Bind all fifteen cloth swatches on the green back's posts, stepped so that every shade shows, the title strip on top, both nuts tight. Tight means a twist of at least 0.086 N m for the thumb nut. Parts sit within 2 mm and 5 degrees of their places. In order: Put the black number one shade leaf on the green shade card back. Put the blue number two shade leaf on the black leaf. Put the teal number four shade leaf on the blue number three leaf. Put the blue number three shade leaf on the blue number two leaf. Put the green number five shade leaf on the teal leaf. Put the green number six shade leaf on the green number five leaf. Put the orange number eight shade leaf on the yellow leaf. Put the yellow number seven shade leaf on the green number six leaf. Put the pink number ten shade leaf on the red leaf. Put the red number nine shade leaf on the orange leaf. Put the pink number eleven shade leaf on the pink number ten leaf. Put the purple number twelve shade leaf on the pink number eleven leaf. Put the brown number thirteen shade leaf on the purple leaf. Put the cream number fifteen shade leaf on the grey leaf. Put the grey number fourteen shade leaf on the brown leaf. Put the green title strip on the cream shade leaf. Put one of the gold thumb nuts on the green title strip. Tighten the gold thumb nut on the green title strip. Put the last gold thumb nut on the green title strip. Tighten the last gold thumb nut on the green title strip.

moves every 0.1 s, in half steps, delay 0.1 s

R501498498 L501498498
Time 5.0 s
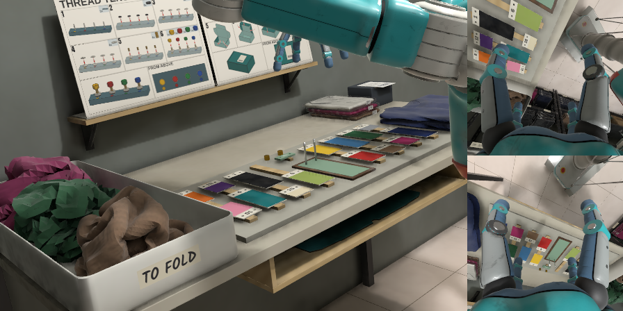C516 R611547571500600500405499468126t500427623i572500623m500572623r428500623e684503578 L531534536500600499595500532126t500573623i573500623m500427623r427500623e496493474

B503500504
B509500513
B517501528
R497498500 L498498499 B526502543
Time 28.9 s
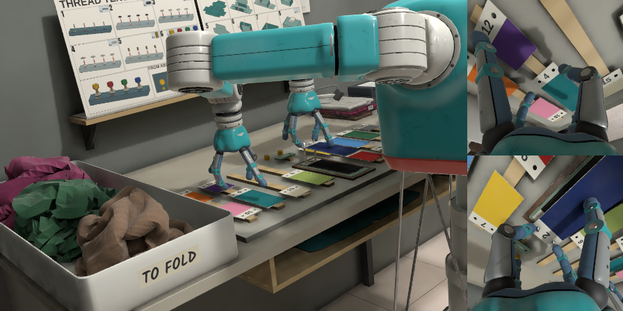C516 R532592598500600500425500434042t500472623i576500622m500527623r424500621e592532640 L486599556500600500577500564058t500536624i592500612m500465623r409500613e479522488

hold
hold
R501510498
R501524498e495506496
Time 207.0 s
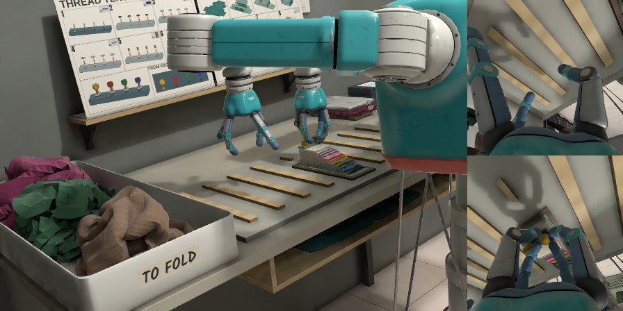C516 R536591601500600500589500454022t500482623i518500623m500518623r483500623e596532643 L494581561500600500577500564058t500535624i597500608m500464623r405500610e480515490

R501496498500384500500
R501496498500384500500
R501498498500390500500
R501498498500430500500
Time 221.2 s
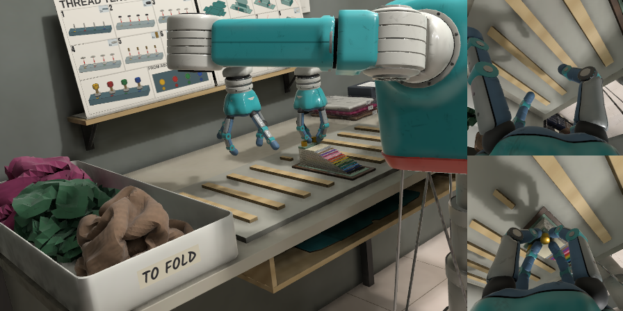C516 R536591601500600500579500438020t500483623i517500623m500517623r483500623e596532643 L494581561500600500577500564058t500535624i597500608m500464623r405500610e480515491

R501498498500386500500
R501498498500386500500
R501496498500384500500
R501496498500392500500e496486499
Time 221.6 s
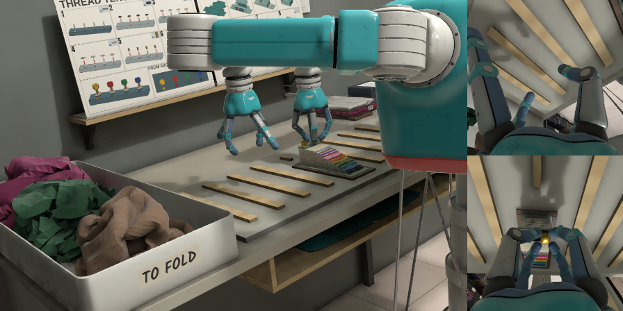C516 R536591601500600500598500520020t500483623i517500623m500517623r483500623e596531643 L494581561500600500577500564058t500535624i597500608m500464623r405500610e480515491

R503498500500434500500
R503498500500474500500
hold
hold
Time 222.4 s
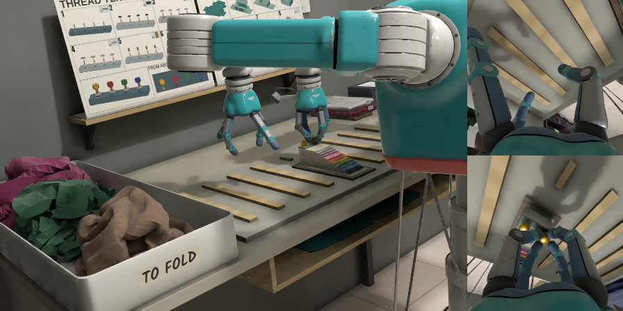C516 R536591601500600500590500544014t500486623i514500623m500514623r486500623e596530643 L494581561500600500577500564058t500535624i597500608m500464623r405500610e480515490

R501498498500536500500t500499500i499500500m500495500r505500500
R501498498500556500500t500501500i498500499m500499500r501500500
R501498498500582500500t500504498i491500496m500493496r507500496
R500498500502604501500t500509496i486500493m500489493r512500493
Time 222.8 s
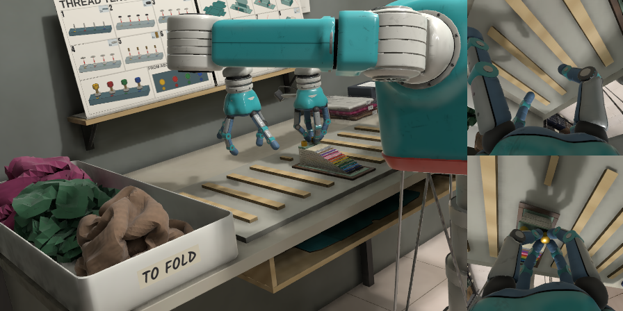C516 R536591601500600500600500503012t500487623i513500624m500513623r488500624e596531643 L494581561500600500577500564058t500535624i597500608m500464623r405500610e480515490

R501498498502612501500t500508496i487500493
R501496498500614500500
R501496498500614500500
R501496498502614501500i489500494e498500499
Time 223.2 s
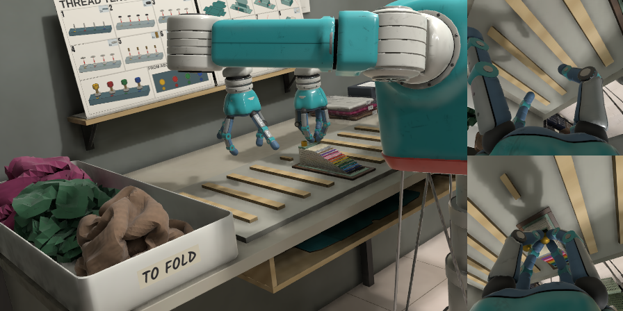C516 R536591601500600500569500427010t500488623i512500623m500512622r488500623e596533643 L494581561500600500577500564058t500535624i597500608m500464623r405500610e480515490

R501496498502614501500
R503496500500614500500
R503498500500614500500
R501496498502614501500
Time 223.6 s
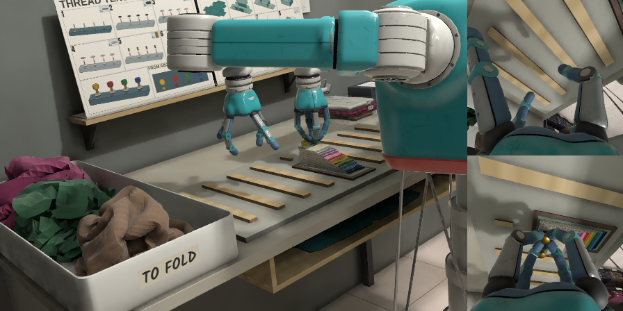C516 R536591601500600500490500401010t500488623i512500623m500512622r488500623e596534643 L494581561500600500577500564058t500535624i597500608m500464623r405500610e480515490

R501496498502614501500
R501496498500614503500
R501496498499614502500
R501496498500614500500e501506498
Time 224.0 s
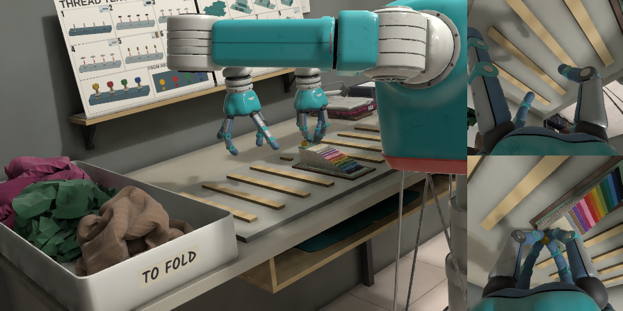C516 R536591601500600500418500443010t500488623i512500623m500512622r488500623e597537642 L494581561500600500577500564058t500535624i597500608m500464623r405500610e480515490

R501496498500612500500
R501498498502614501500
R501498498502616501500i489501494m499491495r511501494
R501496498502614501500
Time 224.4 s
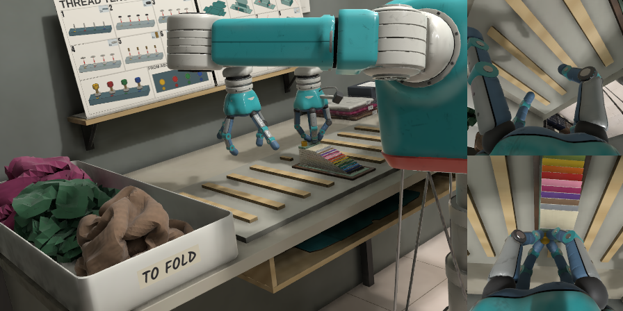C516 R536591601500600500403500523010t500488623i512500623m500512622r488500623e597539642 L494581561500600500577500564058t500535624i597500608m500464623r405500610e480515491

R501496498499616502500e503512500
R501498498499614502500
R501496498502614501500
R501496498502614501500i489501494m499491495
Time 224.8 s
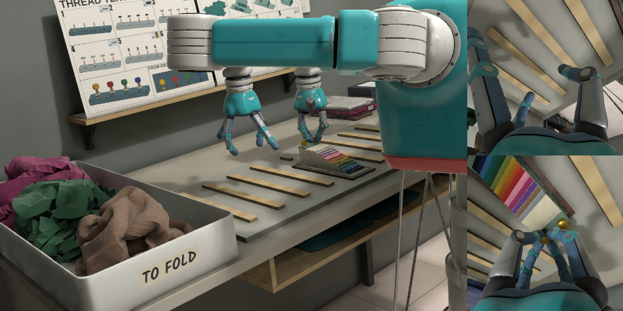C516 R536591601500600500455500589010t500488623i512500623m500512622r488500623e597542641 L494581561500600500577500564058t500535624i597500608m500464623r405500610e480515491

R501496498502614501500i489501494m499491496r511501494
R501498498500612500500i489501494m499491496r511501494e498510496
R501496498502614501500i489501494m499491496r511501494
R501496498502606501500i489501494m498490495r511501494
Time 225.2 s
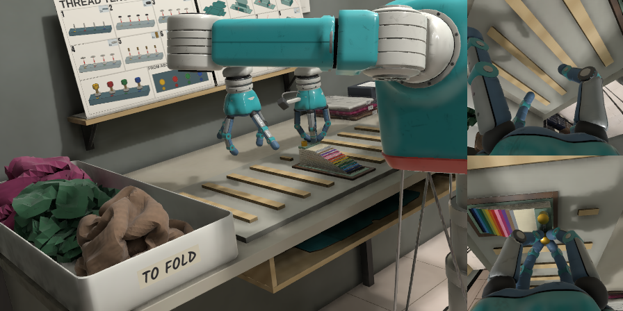C516 R536591601500600500537500593011t500488622i512500623m500512623r488500623e597545640 L494581561500600500577500564058t500535624i597500608m500464623r405500610e480515491

R501498498500566500500i489501494m498490495r511501494
R501496498500526500500i489501494m498490495r511501494
R501496498i489501494m498490495r511501494
Ri489501494m498490495r511501494
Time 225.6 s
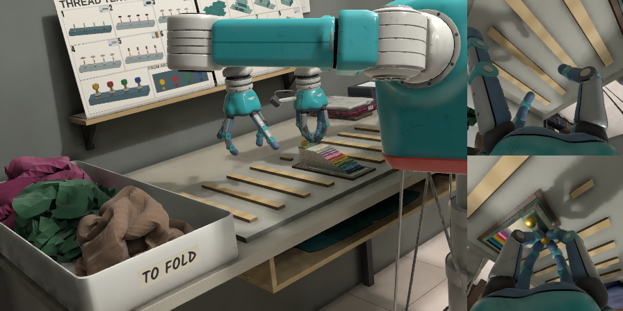C516 R536591601501600500563500577010t500488622i512500623m500512623r488500623e597547640 L494581561500600500577500564058t500535624i597500608m500464623r405500610e480515490

Ri489501494m498490495r511501494
Ri489501494m498490495r511501494
Rt500507496i489502494m498490495r511501494
Ri489502495m498490495r511502494
Ri489502495m498490495r511502494
Ri489502494m498490495r511502494
R501494498i489502494m498490495r511502494
Ri489502494m498490495r511502494
Ri489502494m498490495r511502494
Ri489502494m498490495r511502494
R501496498499498502500t500504498i494501497m499495497r506501497
R501496498499492502500t500501500i499500500m500499500r501500500
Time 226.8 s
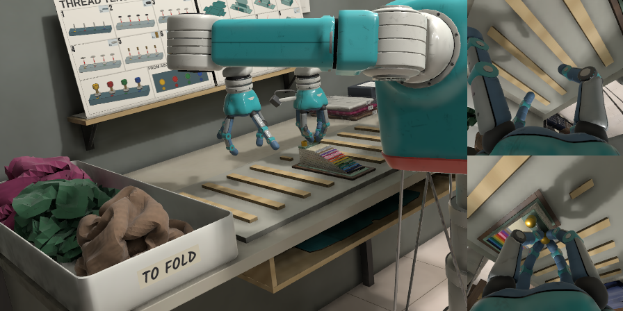C516 R536591601500600500563500578011t500488622i512500623m500512623r488500623e597547640 L494581561500600500577500564058t500535624i597500608m500464623r405500610e480515491

R503496500500478500500t500498500i501500500m500502500r498500500
R503496500500456500500t500497500i503500500m500503500r497500500
R501496498500430500500
R501496498500406500500
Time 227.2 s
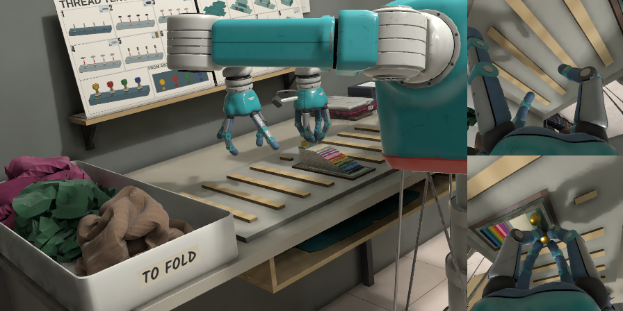C516 R536591601500600500535500594016t500485623i515500623m500515623r486500623e597546640 L494581561500600500577500564058t500535624i597500608m500464623r405500610e480515491

R501496498500390500500t500499500i502500500m500502500r497500500
R503498500500386500500t500499500
R500498500500386500500t500498500
R501498498501384498500e499480504
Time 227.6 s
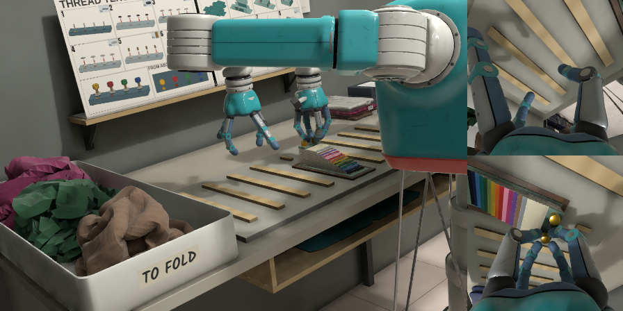C516 R536591601500600500454500589019t500484623i516500623m500516623r483500623e597542641 L494581561500600500577500564058t500535624i597500608m500464623r405500610e480515491

R501496498501384498500
R501496498498386499500
R502498501498386499500
R502498501500384500500
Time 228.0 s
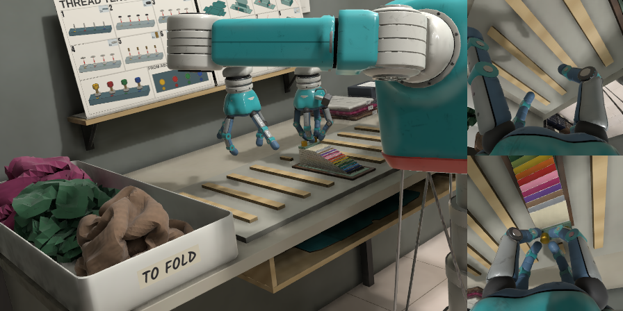C516 R536591601500600500403500523020t500483623i517500623m500517623r483500623e597539642 L494581561500600500577500564058t500535624i597500608m500464623r405500610e480515491

R501496498500384500500
R501496496500386500500
R501498498501386498500e499486502
R503498500501384498500
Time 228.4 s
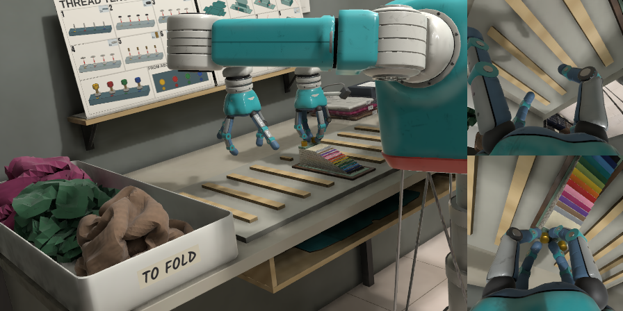C516 R536591601500600500420500440020t500483623i517500623m500517623r483500623e596536642 L494581561500600500577500564058t500535624i597500608m500464623r405500610e480515491

R501496498498384499500
R501498498498386499500
R500498500500384500500
R501496498500386500500
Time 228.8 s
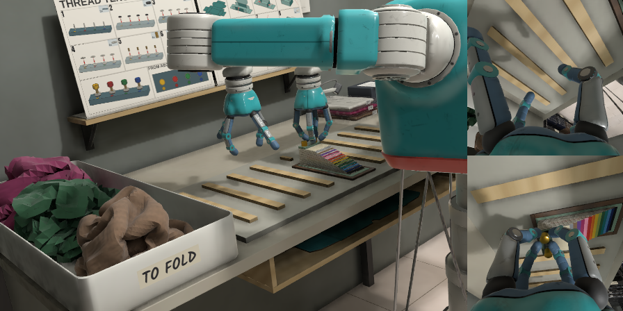C516 R536591601500600500494500400020t500483623i517500623m500517623r483500623e596535643 L494581561500600500577500564058t500535624i597500608m500464623r405500610e480515491

R501496498500386500500e499484502
R503496500500384500500
R503496500500386500500
R501498498500386500500
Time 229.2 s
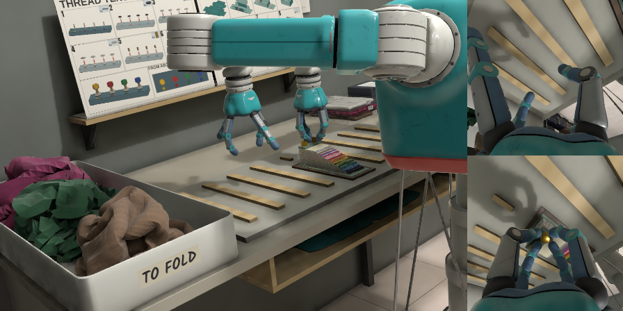C516 R537591601500600500572500431020t500483623i517500623m500517623r483500623e596532643 L494581561500600500577500564058t500535624i597500608m500464623r405500610e480515491

R501498498500386500500
R501498498501386498500
R501496498500384500500
R501496498500384500500
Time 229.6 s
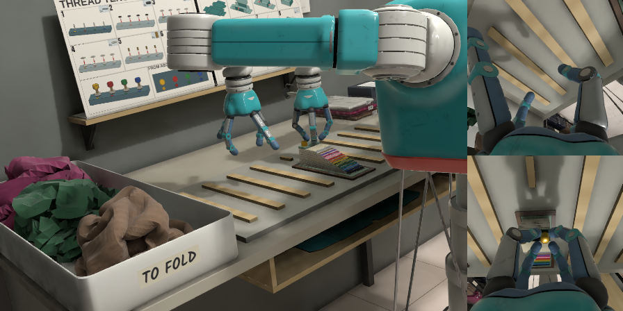C516 R536591601500600500600500510020t500483623i517500623m500517623r483500623e596531643 L494581561500600500577500564058t500535624i597500608m500464623r405500610e480515491

R501498498500412500500
R501498498500456500500
hold
hold
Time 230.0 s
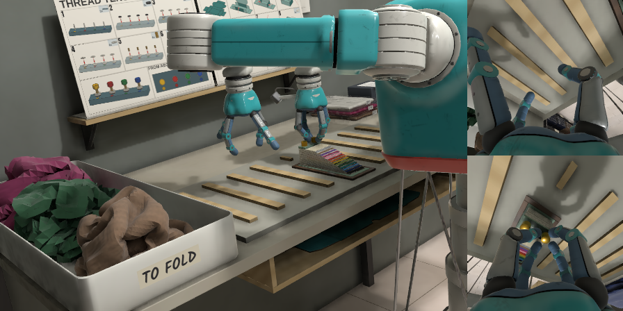C516 R536591601500600500587500549020t500483623i517500623m500517623r483500623e596531643 L494581561500600500577500564058t500535624i597500608m500464623r405500610e480515491

R502496501500502500500t500503501i495500500m500496500r504500500
R500496500500506500500t500504501r505500500
R501498498500510500500t500504500i494500500m500495500r505500500
R501498498500518500500t500506500i495500500m500495500r505500500
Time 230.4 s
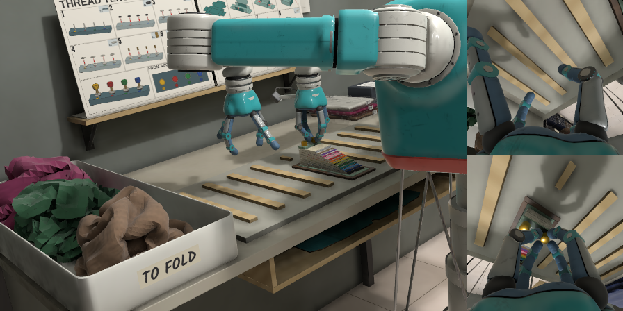C516 R536591601500600500589500545014t500486623i513500624m500514623r486500623e596531643 L494581561500600500577500564058t500535624i597500608m500464623r405500610e480515491

R501498498500536500500t500502499i497500499m500499499r502500499e500498500
R501498498500556500500t500508496i487500493m500489494r512500494
R501498498500580500500t500513492i480500487m500481488r520500488
R501498498500596500500r519500488
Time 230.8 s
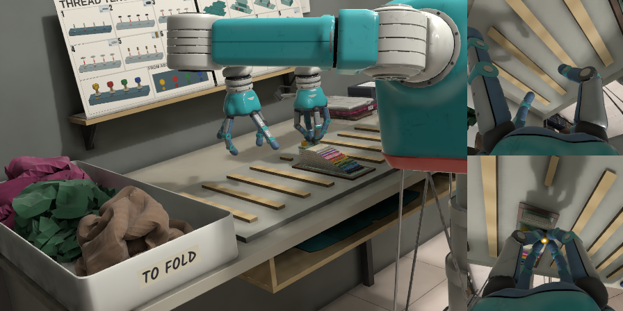C516 R536591601500600500600500505010t500489623i511500623m500512623r488500623e596531643 L494581561500600500577500564058t500535624i597500608m500464623r405500610e480515491

R501496498502604501500
R503496497502606501500e500502500
R501496498500606500500
R501496498500604500500
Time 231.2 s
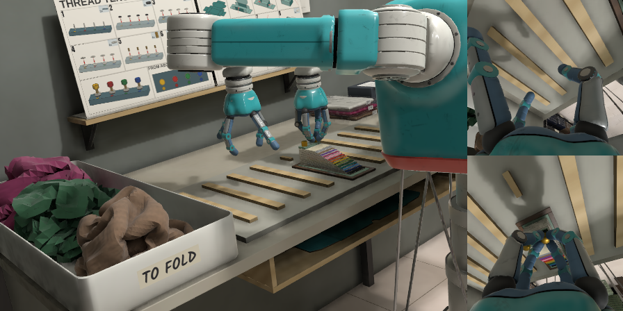C516 R536591601500600500574500433010t500489623i511500623m500512622r488500623e596532643 L494581561500600500577500564058t500535624i597500608m500464623r405500610e480515491

R501496498502606501500
R501496498502606501500
R501496498502606501500
R501496498502606501500e502502501
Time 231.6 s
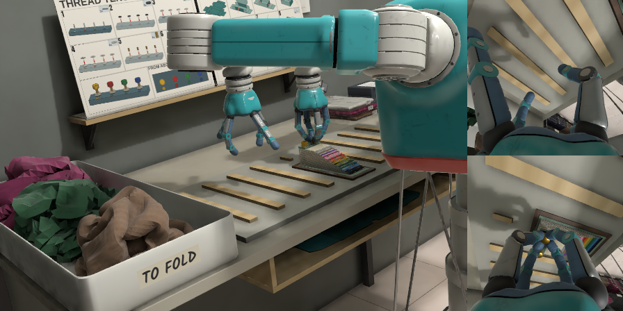C516 R536591601500600500505500400010t500489623i511500623m500512622r488500623e596534642 L494581561500600500577500564058t500535624i597500608m500464623r405500610e480515491

R501496498499606502500
R501496498499604502500
R502496501500606500500
R501496498502606501500
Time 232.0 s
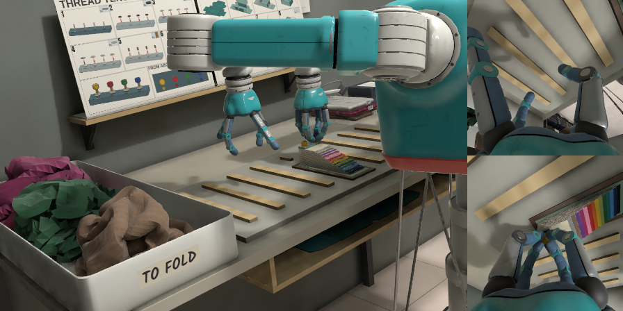C516 R536591601500600499432500427010t500489623i511500623m500512622r488500623e596536643 L494581561500600500577500564058t500535624i597500608m500464623r405500610e480515490

R501496498502606501500
R501496498500606500500
R501496498500604500500e503506500
R501498498502604501500
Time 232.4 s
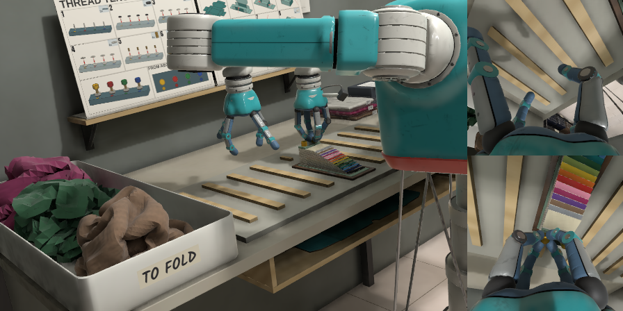C516 R536591601500600500400500498010t500489623i511500623m500512622r488500623e597538642 L494581561500600500577500564058t500535624i597500608m500464623r405500610e480515490

R501496498502588501500
R501496498500574500500
R501496498500568500500
R503496500502566501500
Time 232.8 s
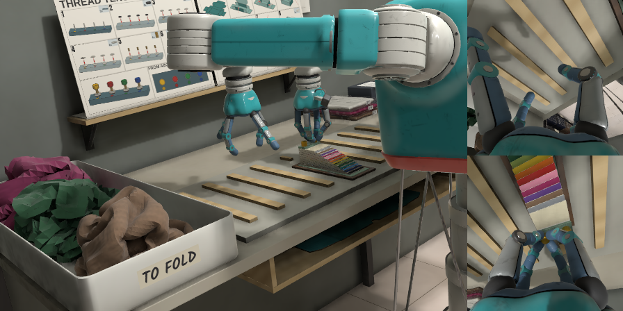C516 R536591601501600500416500554010t500489623i511500623m500512622r488500623e597540642 L494581561500600500577500564058t500535624i597500608m500464623r405500610e480515491

R503496500502566501500
R501496498500566500500e500504500
R501496498500568500500
R503496500502568501500
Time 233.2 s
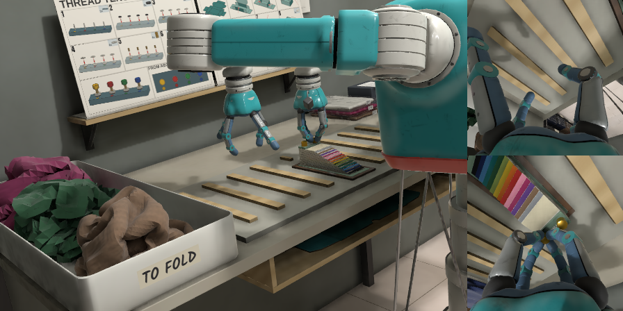C516 R536591601501600500447500585010t500489623i511500623m500512622r488500623e597541641 L494581561500600500577500564058t500535624i597500608m500464623r405500610e480515491

R501496498502566501500
R501496498500566503500
R503496500499566502500
R503496500500568500500t500513492i479501487m500480488r521501487
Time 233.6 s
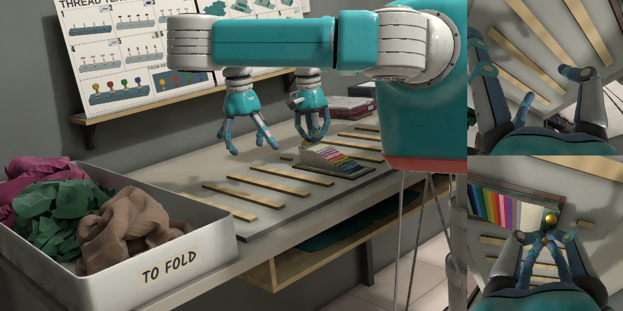C516 R536591601500600500500500600010t500489623i511500623m500512622r488500623e597544641 L494581561500600500577500564058t500535624i597500608m500464623r405500610e480515490

R501496498500568500500t500515490i477501484m500478485r523501484
R501496498502564501500t500517489i475501482m500476483r525501482e500504497
R503496500502548501500i475501482r525501482
R501496498500532500500i475501482r525501482
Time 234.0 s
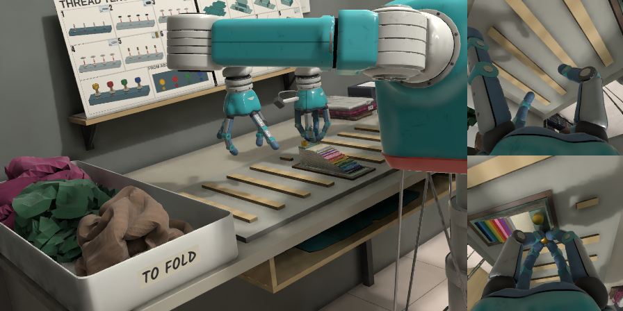C516 R536591601500600500540500592009t500489622i511500623m500512622r489500622e597546640 L494581561500600500577500564058t500535624i597500608m500464623r405500610e480515490

R501496498500524500500i475501482m500476484r525501482
R503496500500522500500
R503496500500522500500
R501496498500522500500
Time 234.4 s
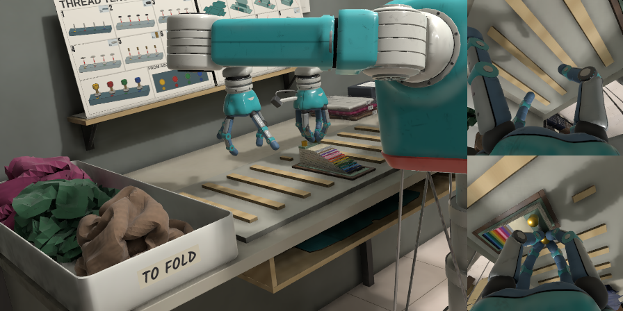C516 R536591601500600500558500581009t500490622i511500623m500512622r488500622e597547640 L494581561500600500577500564058t500535624i597500608m500464623r405500610e480515491

Ri475501483r525501482
Rt500516490i476501483m500475483r525501482
Ri476501483r525501482
Ri476501483r526501482
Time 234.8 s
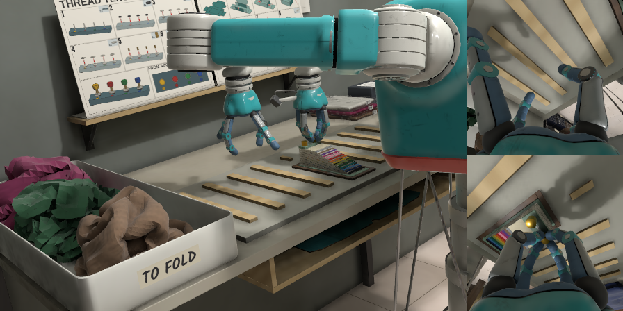C516 R536591601500600500562500578009t500490622i510500622m500512622r488500622e597547640 L494581561500600500577500564058t500535624i597500608m500464623r405500610e480515491

Rt500512492i481501488m500481488r520501487
R503496500500498500500t500504498i493500497m500493497r507500497
R503496500500490500500t500499500i501500500m500501500r499500500
R503496500500468500500t500498500i502500500m500502500r498500500
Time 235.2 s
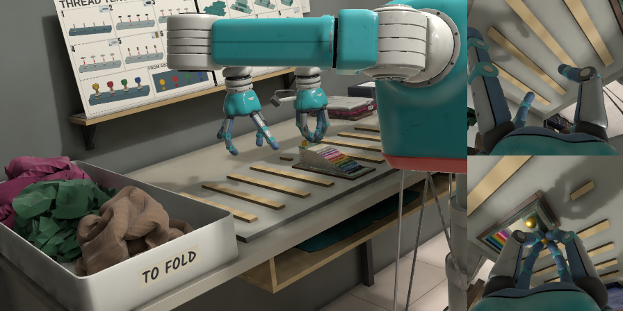C516 R536591601500600500560500580011t500488622i512500623m500513623r487500623e597547640 L494581561500600500577500564058t500535624i597500608m500464623r405500610e480515491

R503496500500444500500t500497500i503500500m500503500r497500500
R501496498500422500500i502500499
R501496498500406500500m500501500r499500500
R501496498500398500500i502500500r499500500
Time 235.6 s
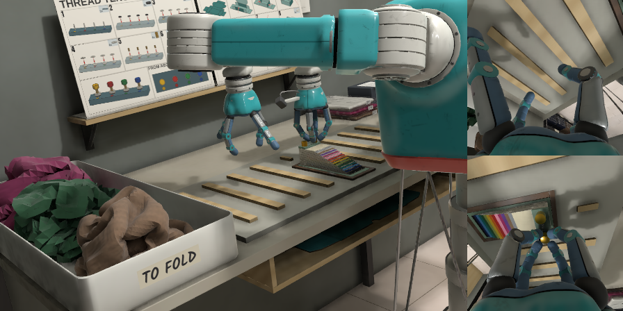C516 R536591601500600500508500600016t500486622i514500622m500515623r485500623e597544641 L494581561500600500577500564058t500535624i597500608m500464623r405500610e480515491

R501498498500396500500t500499500m500501500e498480506
R501498498500396500500t500498500r499500500
R503496500500396500500i501500500
R502496501498396499500i501500500r499500500
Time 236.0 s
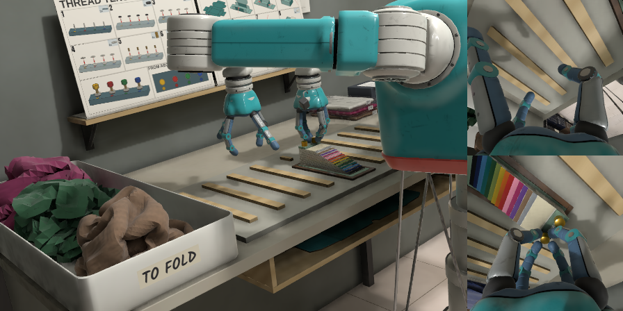C516 R536591601499600500436500577019t500484622i516500623m500516623r484500623e597541642 L494581561500600500577500564058t500535624i597500608m500464623r405500610e480515490

R500498500500402497500t500499501
R501498498500440500500
R501496498500478500500
hold
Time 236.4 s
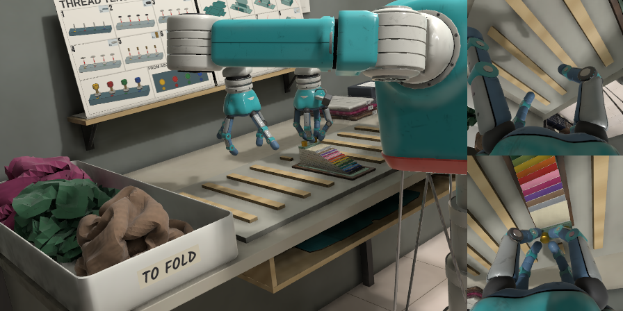C516 R536591601500600500408500539020t500483623i516500623m500516623r483500623e597539642 L494581561500600500577500564058t500535624i597500608m500464623r405500610e480515490

hold
R501498498500504500500t500505500i497500500m500496500r504500500
R501498498502506501500i496500500r505500500
R501498498502510501500t500506500i496500500m500496500
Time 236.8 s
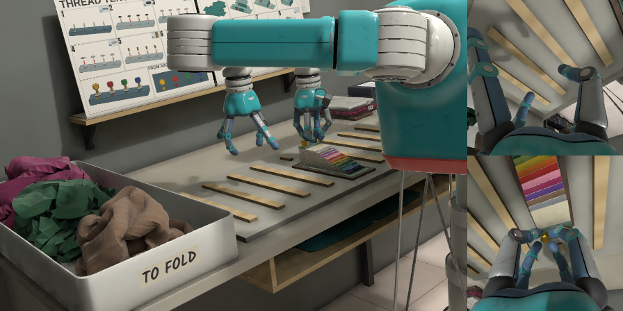C516 R536591601500600500409500541015t500486624i515500623m500514623r486500623e597539642 L494581561500600500577500564058t500535624i597500608m500464623r405500610e480515490

R501498498500518500500t500501500i495500500m500495500r505500500
R501498498500534500500t500502499i499500500m500498500r501500500
R501498498500550500500t500509495i489500494m500489494r511500494
R501498498500558500500t500516491i480500487m500480487r520500487
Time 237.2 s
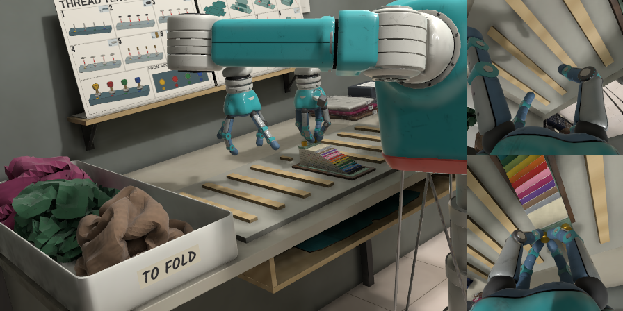C516 R536591601500600500422500562011t500487624i513500623m500512623r488500623e597541642 L494581561500600500577500564058t500535624i597500608m500464623r405500610e480515490

R501498498500558503500t500520487i474500482m500474481r526500481e504504501
R501496498502558501500t500519488i476500483m500476482r525500482
R501496498500560500500m500476483
R501496498500560500500r524500483
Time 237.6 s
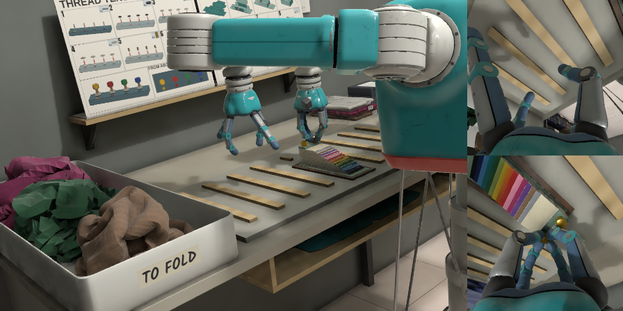C516 R536591601500600500456500590009t500489623i511500622m500511622r489500622e597542641 L494581561500600500577500564058t500535624i597500608m500464623r405500610e480515491

R501496498502560501500
R501496498502560501500
R501496498500556500500
R501498498500536500500
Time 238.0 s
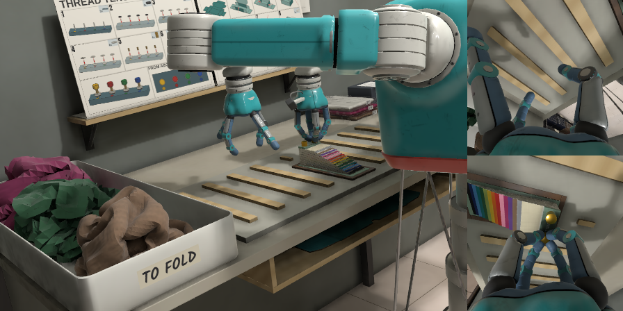C516 R537591601501600500497500600009t500489623i512500622m500511622r489500622e597544641 L494581561500600500577500564058t500535624i597500608m500464623r405500610e480515491

hold
R500496500
hold
Rt500513493i481500489m500480488r518500489
Rt500504498i493500497m500493497r507500497
Rt500499500i501500500m500501500r499500500
Rt500498500i502500500m500502500r498500500
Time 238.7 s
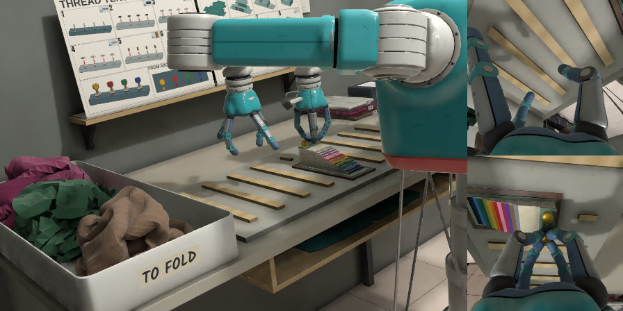C516 R536591601500600500503500600011t500489623i513500623m500513623r488500623e597544641 L494581561500600500577500564058t500535624i597500608m500464623r405500610e480515491

Rt500497499i503500499m500503499r497500499
Rt500497499i504500499m500504499r497500499
Rt500493500i506500500m500505500r494500500
Rt500495501i504500501
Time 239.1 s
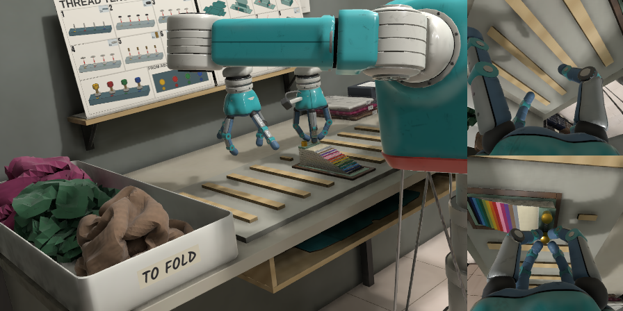C516 R536591601500600500503500600019t500484622i517500622m500517622r485500622e597544641 L494581561500600500577500564058t500535624i597500608m500464623r405500610e480515491

Rt500496501i503500501r496500501
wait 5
R501496498
R501482498
R506468502500498500500
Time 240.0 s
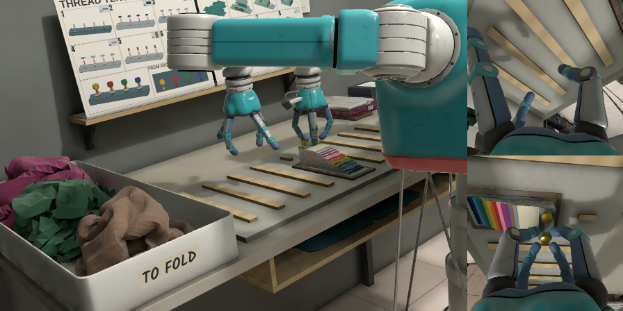C516 R536591601501600500503500600025t500480623i519500623m500519623r481500623e597544641 L494581561500600500577500564058t500535624i597500608m500464623r405500610e480515491

R532462518500482500500e525472526
R562466538500462500500e557474544
R580478554500448500500
R591488560500442500500
